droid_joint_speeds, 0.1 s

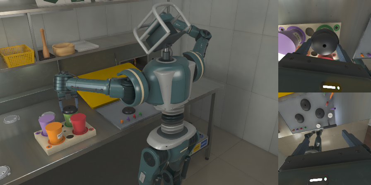R joints 130 62 -99 97 -67 113 -141, 401 -338 435, 0 0 -100, 0 -100 0, 110. L joints 99 49 -114 79 99 -74 12, 531 335 154, 0 0 -100, -28 -96 0, 82. Torso joints 489. Base. Camera -811 868 902, 70 -57 -43, -64 -77 -2

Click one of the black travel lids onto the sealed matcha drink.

[-0.02, -0.03, -0.01, -0.03, 0.00, -0.01, -0.01, 0.00, -0.10, -0.03, 0.00, -0.08, -0.01, 0.07, -0.04, 0.30, -0.001, 0.000, 0.000, 0.00]
